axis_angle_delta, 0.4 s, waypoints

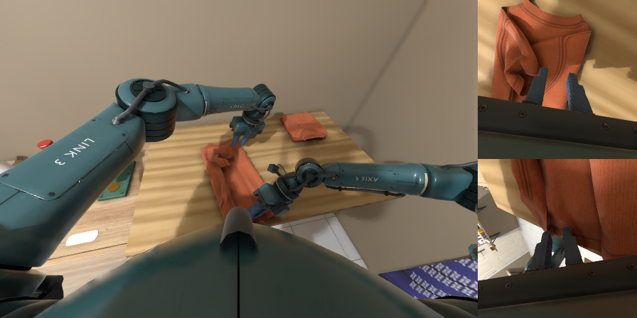R 289 -31 820, -24 67 -70, 25 -66 -71, 18. L 564 0 854, 12 32 -94, 40 -88 -25, 30. Base. Head 0 49. Camera 107 0 1279, 66 0 -75, 0 -100 0

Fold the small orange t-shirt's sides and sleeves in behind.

right position: 1.1 -2.3 1.2; rotation: -0.97 -0.24 -0.01 2.1; gripper: 2.4
left position: 0.3 1.2 2.5; rotation: -0.92 -0.34 -0.19 7.1; gripper: 3.3
base: 0.0 0.0 0.0
